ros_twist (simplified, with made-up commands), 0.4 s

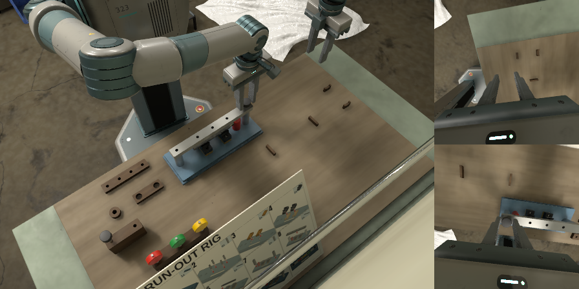R 424 171 140, 0 0 -100, 16 -99 0, 35. L 384 445 168, 0 0 -100, 99 15 0, 43. Base. Camera 959 -162 977, -46 20 -87, 45 89 -4

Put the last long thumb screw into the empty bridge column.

right_twist: {linear: {x: 0.000, y: 0.001, z: 0.012}, angular: {x: 0.00, y: 0.00, z: 0.00}}
right_gripper: {position: 0.043}
left_twist: {linear: {x: 0.000, y: 0.000, z: 0.000}, angular: {x: 0.00, y: 0.00, z: 0.00}}
left_gripper: {position: 0.043}
cmd_vel: {linear: {x: 0.000, y: 0.000}, angular: {z: 0.000}}
